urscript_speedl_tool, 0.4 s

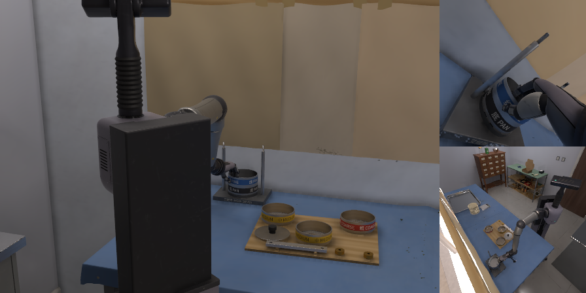R 40 714 2059, 26 89 37, 56 -45 70, 1, tips 13 33 104, 17 50 105, 4 44 105, -11 43 102. Base. Camera 800, 0 27 96, 100 0 0

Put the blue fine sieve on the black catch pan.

speedl(in_tool([0.000, 0.000, 0.000, 0.00, 0.00, 0.00]), a=5)
rq_move(190)
set_thumb([-0.001, -0.031, 0.000])
set_index([0.000, 0.027, 0.001])
set_middle([0.000, 0.031, 0.000])
set_ring([0.000, 0.028, 0.000])
set_base([0.000, 0.000, 0.000])
